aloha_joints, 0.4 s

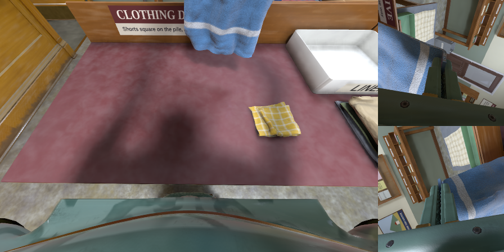R joints 136 21 -53 67 96 -135 -2, 636 -236 570, 84 -20 -50, -48 11 -87, 3. L joints 149 -17 -74 7 104 -88 -49, 690 -3 567, 84 -19 -50, 49 -11 87, 3. Torso joints 194. Base. Head 0 62. Camera 198 1 406, 47 0 -88, 0 -100 0
[2.609, -0.293, -1.286, 0.124, 1.811, -1.533, -0.856, 0.03, 2.378, 0.374, -0.929, 1.168, 1.673, -2.362, -0.031, 0.03, 0.194, 0.000, 0.000, 0.000, 0.001, 1.083]

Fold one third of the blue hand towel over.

[2.607, -0.287, -1.287, 0.135, 1.809, -1.535, -0.850, 0.00, 2.378, 0.374, -0.929, 1.168, 1.672, -2.362, -0.031, 0.03, 0.194, 0.000, 0.000, 0.000, 0.001, 1.083]
